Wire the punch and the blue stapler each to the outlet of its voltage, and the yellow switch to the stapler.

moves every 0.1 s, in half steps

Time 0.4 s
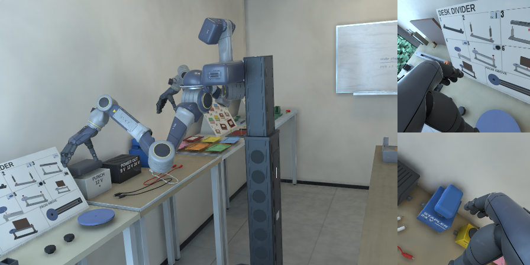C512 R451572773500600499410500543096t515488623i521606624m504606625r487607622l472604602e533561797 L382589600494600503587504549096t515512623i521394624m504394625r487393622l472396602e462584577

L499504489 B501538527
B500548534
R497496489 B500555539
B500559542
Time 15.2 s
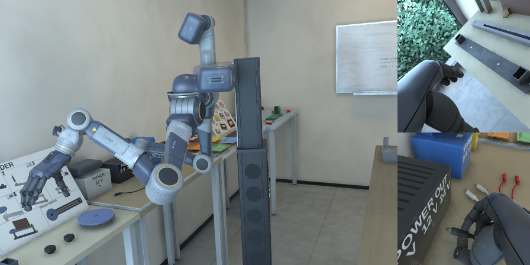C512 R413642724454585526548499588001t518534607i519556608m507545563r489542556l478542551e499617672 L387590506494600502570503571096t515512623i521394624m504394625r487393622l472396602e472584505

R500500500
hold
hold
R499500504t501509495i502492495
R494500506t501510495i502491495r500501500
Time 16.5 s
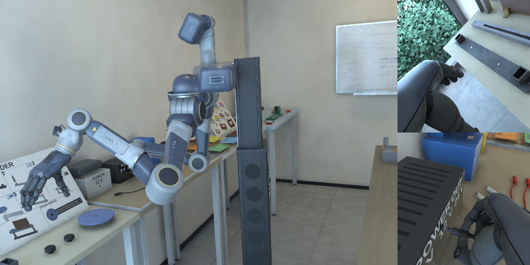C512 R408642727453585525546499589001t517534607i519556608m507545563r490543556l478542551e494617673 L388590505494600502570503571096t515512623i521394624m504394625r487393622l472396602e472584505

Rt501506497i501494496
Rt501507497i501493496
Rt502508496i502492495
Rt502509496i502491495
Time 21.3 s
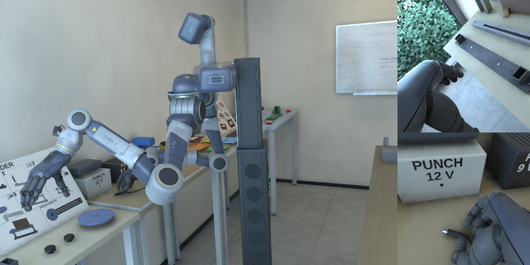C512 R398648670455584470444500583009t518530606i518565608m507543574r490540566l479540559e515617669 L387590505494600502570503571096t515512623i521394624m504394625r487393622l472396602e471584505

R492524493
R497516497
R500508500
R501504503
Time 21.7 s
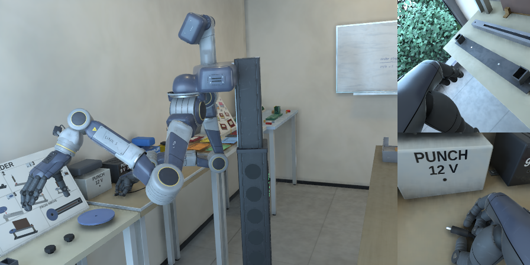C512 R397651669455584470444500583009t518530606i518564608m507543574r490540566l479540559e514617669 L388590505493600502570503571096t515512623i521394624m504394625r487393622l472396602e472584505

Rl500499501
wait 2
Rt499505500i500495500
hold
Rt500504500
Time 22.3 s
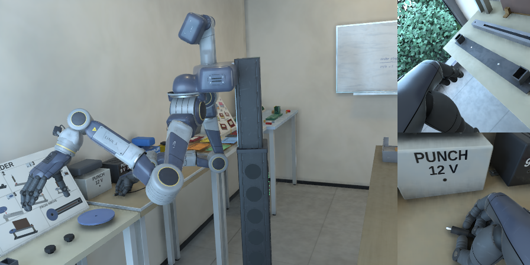C512 R397651669455584470444500583003t518533606i518560608m507543574r490540566l479539560e514617669 L388590505494600502570503571096t515512623i521394624m504394625r487393622l472396602e471584505

Rt500502500i501495500
Ri501495500
Rt500498500i500499500
Rt500500499i500499499r500500499l500501499
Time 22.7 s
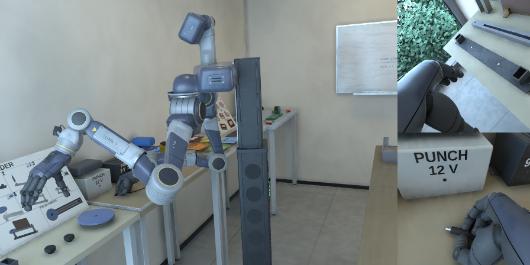C512 R397651669455584470444500583002t518533606i519557608m507543574r490540566l479539560e514617669 L388590505494600502570503571096t515512623i521394624m504394625r487393622l472396602e471584505

Rt500503498i500497498m500500497r500500497l501500498
R504498501t500504498l501500497
R504488499500502500500t500505498i501495498m500500497r500500497l501500497
R502474501500510500500t500504499m500500497r500500497
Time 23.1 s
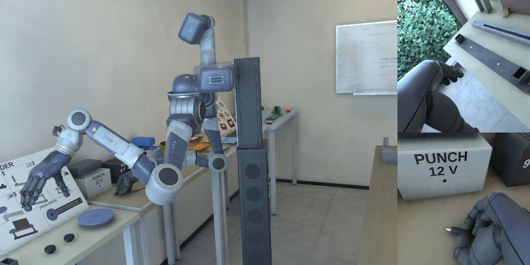C512 R398650669455584471446500584001t518534605i519556607m507544570r490540563l479539557e514617669 L387590506494600502570503571096t515512623i521394624m504394625r487393622l472396602e471584505

R498462499498520499500t500502500i500498500m500500497r500500497l500500497
R494462498498532499500m500500497r500500497
R492474498500544500500r500501498l500501499
R488484498500552500500l500501499
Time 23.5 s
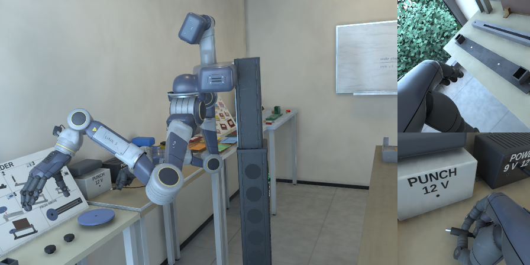C512 R396643669448584483470500595001t518534606i518557608m507544567r490541560l479540554e507618670 L388590505494600502570503571096t515512623i521394624m504394625r487393622l472396602e472584505

R485486500500556500500t501503498i501497498m500501499
R485486500501558498500t501504498m500501498r500501499l500501499
R486486498501556498500i501496497r500501498l500501499
R486486498500554500500t501505498m500500498l500501498
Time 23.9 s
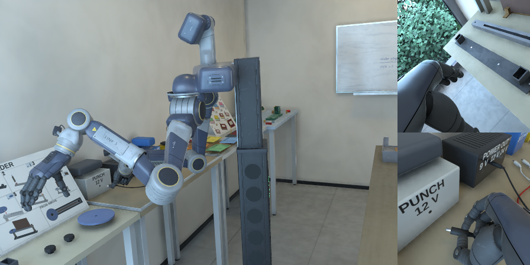C512 R392640669447584507512500599001t518534606i519556607m507545565r490542558l478541553e488616670 L387590505494600502570503571096t515512623i521394624m504394625r487393622l472396602e472584505

R486488498500554500500i501495498m500500498r500501498
R485494500499548497500t500504498i500496498
R480506504499540497500r499501498
R481514509500528500500t500503499i500497499r499501499
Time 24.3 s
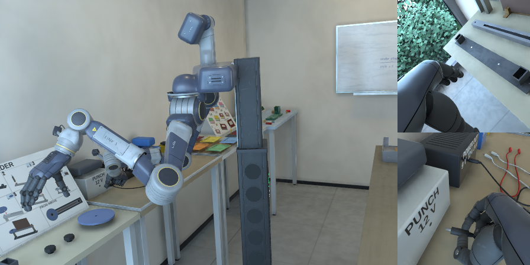C512 R388640670452585524544500590001t518535606i519556608m507545564r490543556l478541551e472609664 L387590505494600502570503571096t515512623i521394624m504394625r487393622l472396602e472584505

R487514507500514500500t500502499i500499499m500500501r500500501l500500501
R494508506t501502499m500500502r500499502
R499502504m500500503r500499503l501499502
Rl501499502
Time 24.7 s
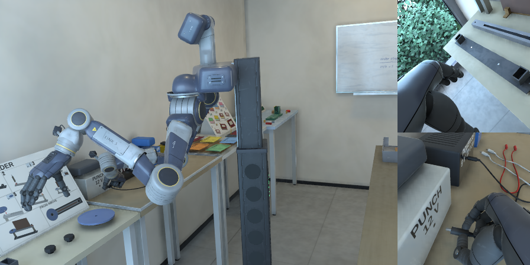C512 R386642671453585526548500588001t518535606i518557608m507544566r490542559l478541553e468607663 L388590506494600502570503571096t515512623i521394624m504394625r487393622l472396602e472584505

hold
hold
R499500504500502500500t501503499i501496498
R494500505m500500499r500500499l500501499
R489498507r500500498l500501498
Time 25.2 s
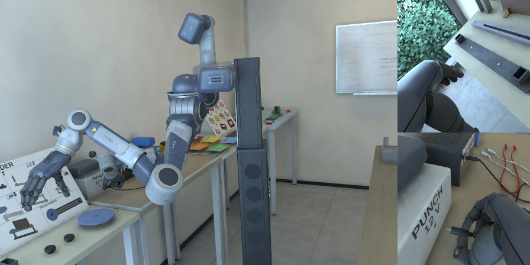C512 R386642671454585526548500588001t518535606i519557607m507544566r490542559l478541554e467607662 L387590505494600502570503571096t515512623i521394624m504394625r487393622l472396602e472584505

R487498508499500502500t500504499m500500498r500501498
R487498508i500496499r500501498
R487498508
R489498507
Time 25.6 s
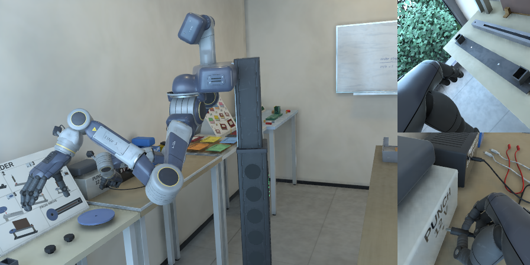C512 R382642673453584526548500588001t518535606i518557608m507544564r490543557l478541552e465605662 L387590505494600502570503571096t515512623i521394624m504394625r487393622l472396602e472584505

R492498506
R494498505
R497498503
Rt502505498i501495497m500500499l500500499
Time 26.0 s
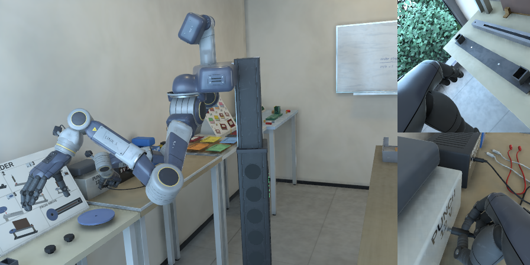C512 R381642674453584526548500588001t517535606i518557608m507544564r490543557l478541552e464605662 L388590505493600502570503571096t515512623i521394624m504394625r487393622l472396602e472584505

Rt502506497i501494496r500500499
Rt502507497i502493496
Rt502508496m500501499
R497498503t502511494i502490494
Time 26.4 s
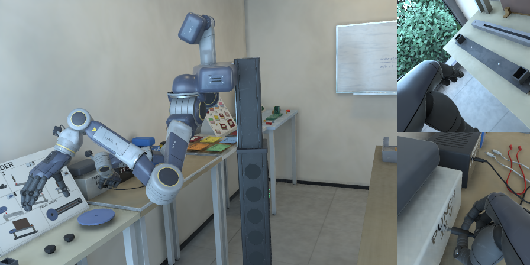C512 R381642674453584526548500588001t518535606i519557608m507545563r490543556l478541551e464605662 L388590505494600502570503571096t515512623i521394624m504394625r487393622l472396602e472584505

R495498503t503517490i503484489m500500501l501500501
R492496504t503521487i504480486m500500501l501500500
R491498503
R488498505m500500499
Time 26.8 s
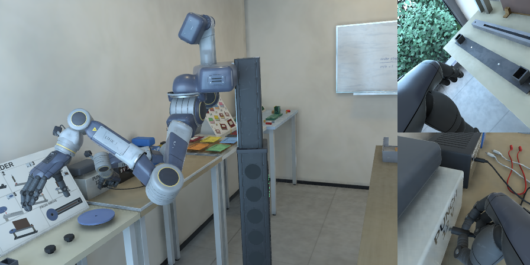C512 R380642674453585526548500588000t517536606i518557608m507545564r490543556l478541551e463604662 L388590505493600502570503571096t515512623i521394624m504394625r487393622l472396602e472584505

R488496505t504521487
R486496506i505479485l500501500
R486496506
R486496504
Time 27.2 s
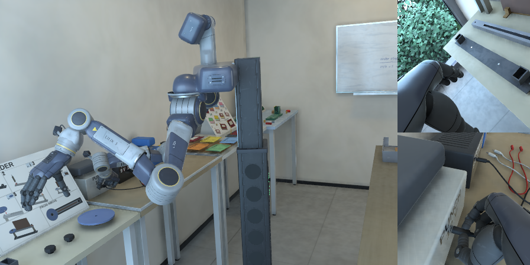C512 R379642674454585526549500587000t517536606i518557608m507545563r490543556l478542551e462603662 L388590505493600502570503571096t515512623i521394624m504394625r487393622l472396602e471584505

R484496505499500502500
R481496507
R481496507
hold
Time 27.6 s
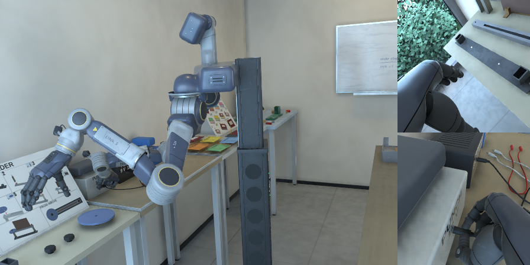C512 R378642674454585526549500587000t516537605i518557608m507545563r490543556l478542551e461602662 L388590505493600502570504571096t515512623i521394624m504394625r487393622l472396602e471584505

hold
R492496504t502511494i502488493
R499496502t501500500i500499500
R502496501t500498500i500501500
R502496501t500497500i500503500
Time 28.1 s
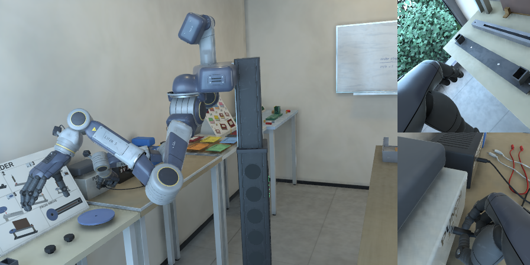C512 R378642674453584526549500587001t516536605i518558609m507545563r490543556l478542551e462603662 L387590506494600501570503571096t515512623i521394624m504394625r487393622l472396602e471584505

R504490499t500496500i500504500
R512480495t500494500i499507499m500499503r500499502l500499501
R524464489500502500500t501496500i499505499m500499507r500499504l501498505
R538454487503504499500t501498501m500498507l500499503
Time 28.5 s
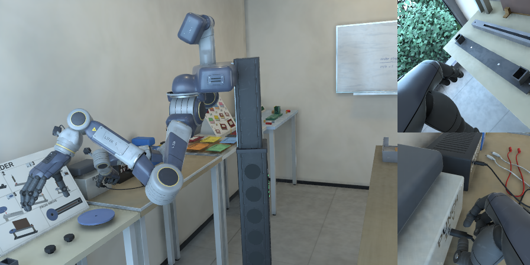C512 R381637673453584526549500587009t516530605i517565608m507544566r490542558l478541553e463604662 L387590505494600502570503571096t515512623i521394624m504394625r487393622l472396602e472584505

R549454496503508499500t501499501m499500506r500499506l501499505
R559462512503510499500i500499500m499500505r500499505l500499504
R560480544503512499500t501500500r500499505
R554494569503512497500t501500500r500500502l500499502
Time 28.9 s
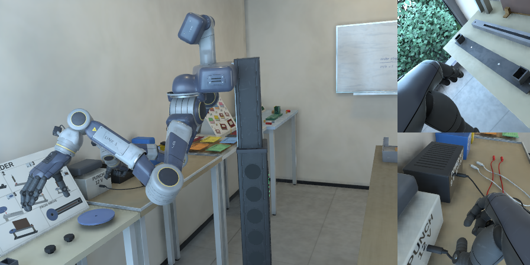C512 R392629676456584531555498584010t517529606i518565608m506543573r490541565l478539558e469608664 L388590505494600502570503571096t515512623i521394624m504394625r487393622l472396602e472584505

R550502582503512497500r500500501
R549504584503512499500r500500501
R552506587503512499500
R555504592503514497500
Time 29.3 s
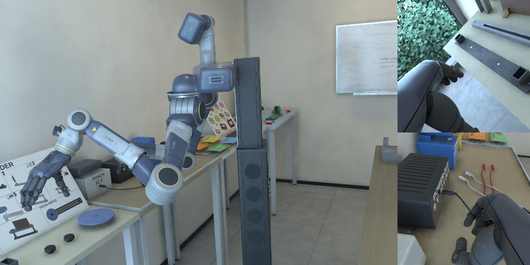C512 R403630694460585536562496579009t518530606i518565608m506543574r490540566l478539559e479613670 L387590506494600502570503571096t515512623i521394624m504394625r487393622l472396602e472584505

R554504590505514497500
R551504585504512499500
R549504584503512499500
R549504584503512499500
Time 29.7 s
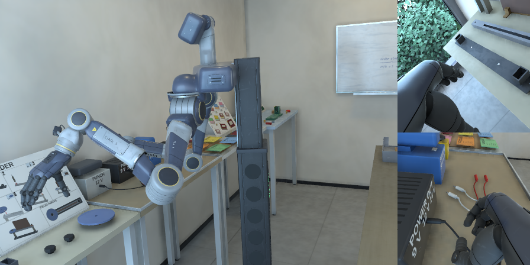C512 R414631714465584541569493572009t518530606i518565608m506543574r490540566l478539559e487615673 L388590505494600502570503571096t515512623i521394624m504394625r487393622l472396602e472584505

R549504584503512497500
R552504583503512497500
R550504582504512499500
R548508582504512499500
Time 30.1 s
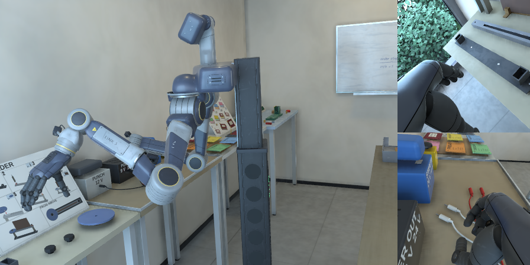C512 R425632732471584546575490566009t518530606i518565608m506543574r490540566l478539559e492616674 L387590505494600502570503571096t515512623i521394624m504394625r487393622l472396602e472584505

R536522574503510499500
R523536562503510499500
R509536538503508499500
R500526519
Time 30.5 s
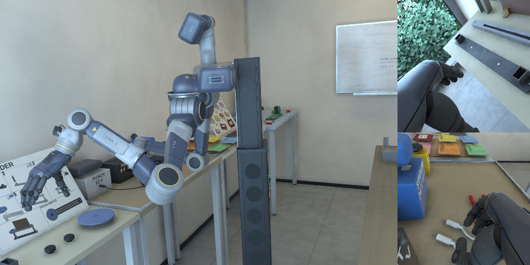C512 R430639745475583549579488560009t518530606i518565608m506543574r490540566l478539559e492616675 L388590506494600502570503571096t515512623i521394624m504394625r487393622l472396602e472584505

R498514508500502500500
hold
hold
hold
R498510508
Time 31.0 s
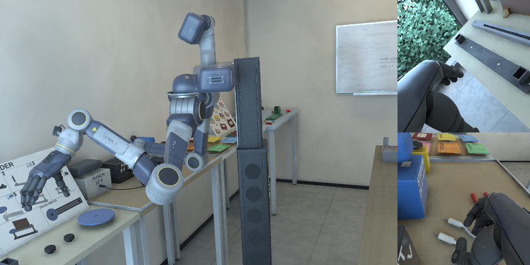C512 R429640746476583549580488559009t518530606i518565608m506543574r490540566l478539559e491616675 L388590506494600502570503571096t515512623i521394624m504394625r487393622l472396602e472584505

R493520515
R491530522502498501500
R490536526
R492532519
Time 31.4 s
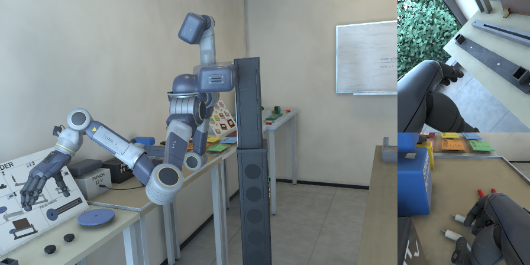C512 R428646750475583550579488560009t518530606i518565608m506543574r490540566l478539559e489616676 L387590506494600502570503571096t515512623i521394624m504394625r487393622l472396602e472584505

R497522510
R499514504
R499508502
R502506501
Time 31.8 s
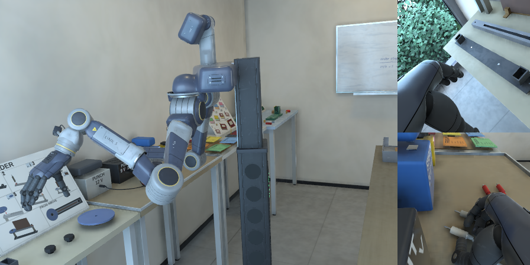C512 R426650752475583550579487560009t518530606i518564608m506543574r490540566l478539559e488615677 L388590505494600502570503571096t515512623i521394624m504394625r487393622l472396602e472584505

hold
hold
R502506501490500512500t500505500i500496500
R502506501483500520500
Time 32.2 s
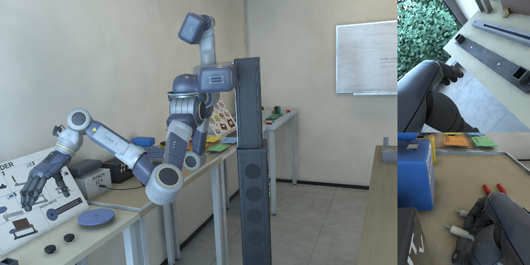C512 R426650751472583548579491560008t518530606i518563607m506543574r490540566l478539559e489615677 L387590505494600502570503571096t515512623i521394624m504394625r487393622l472396602e472584505

R506508502487500515500i500496501
Ri501495500
Rt500501500i501495500
Rt500502500i501495500
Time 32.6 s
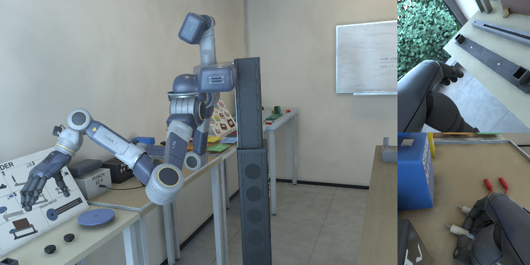C512 R426650751467584544580499561001t518534606i519558608m506543574r490540566l478539559e490616676 L388590505494600502570503571096t515512623i521394624m504394625r487393622l472396602e472584505

Rt500499499i500499499
Rt500502498i500496498m500500499r500500499l501501499
Rt501505497i501494496m500500497r500500497l501501497
Ri501494497
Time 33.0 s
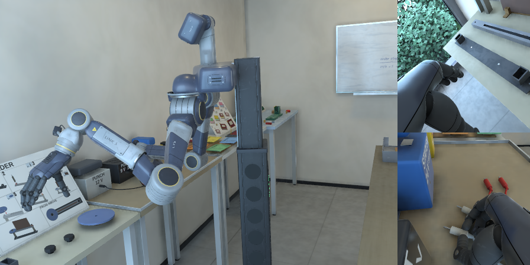C512 R426650751468584544580499560001t518534606i519556608m506543572r490540565l479539558e490616676 L388590505494600502570503571096t515512623i521394624m504394625r487393622l472396602e472584505

Rm500500497r500500497
R500502500m500500497r500500497l500500498
R500494500m500500497l500500498
R502482501499498502500m500500497r500500497l500501498
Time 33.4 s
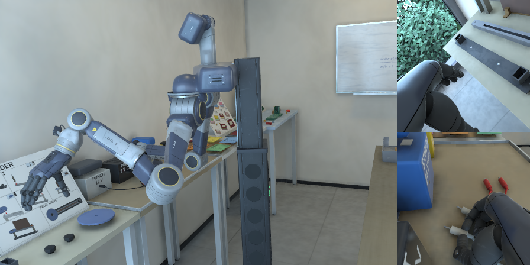C512 R426650751468584544580499561000t518534606i519556608m506543569r490540562l479540555e490616676 L388590506494600502570503571096t515512623i521394624m504394625r487393622l472396602e472584505

R506460508499494502500t500505498i501495498m500500497r500500497l500501498
R512442516500492500500t500503499i501497499m500500497l500501498e508500509
R522432530500486500500i500497499m500501499r500501499
R533434544498480499500t500502499l501500500
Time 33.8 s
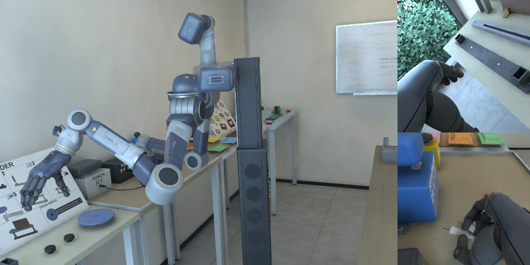C512 R428639755464584541575500566001t518534606i519556608m506544565r490540559l478541553e492616677 L388590505494600502570503571096t515512623i521394624m504394625r487393622l472396602e472584505

R541452557498478499500m500500502r500501501l501500501
R546472567501478498500
R549488572501478498500
R549498572498480499500t500503499
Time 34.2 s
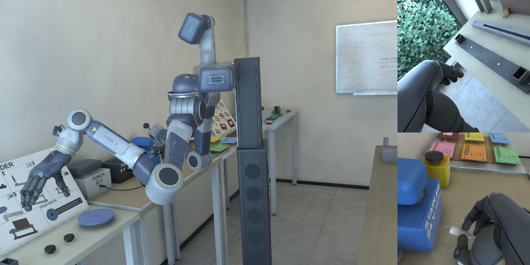C512 R437632768459585534563500578001t518534606i518556608m506544567r490541560l479541554e494616678 L388590506494600502570503571096t515512623i521394624m504394625r487393622l472396602e472584505

R547514571498480499500i501496498m500501500r500500499
R544528566501480498500t500504498m500501499r500501499l500500499
R528538553501482498500t500505498i501495497m500501498r499501498
R508540536500486500500m500500497r499501498l500500498
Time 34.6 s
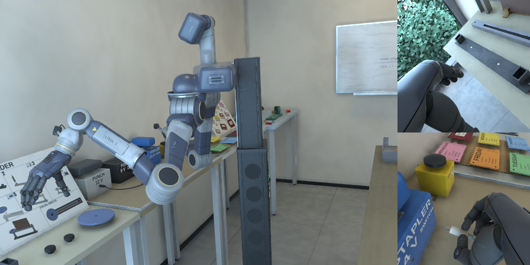C512 R445637782456586526551500586001t517534606i519556608m506545566r490542559l479541553e495616681 L388590506494600502570503571096t515512623i521394624m504394625r487393622l472396602e472584505

R496530520i501494497m500500497r500501498l500501498
R493516508500498500500r500501498
R495506503
hold
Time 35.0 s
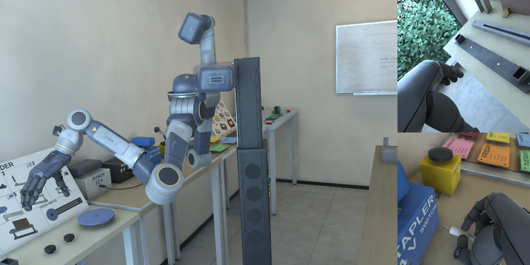C512 R444642785455586525548500588001t517534606i519556608m506545563r490543556l478542551e494616682 L387590506494600501570503571096t515512623i521394624m504394625r487393622l472396602e472584505

hold
hold
R499500502500496500500t501509496i501492495
R494500505500492500500i502491494
R491500510502490501500i502492495
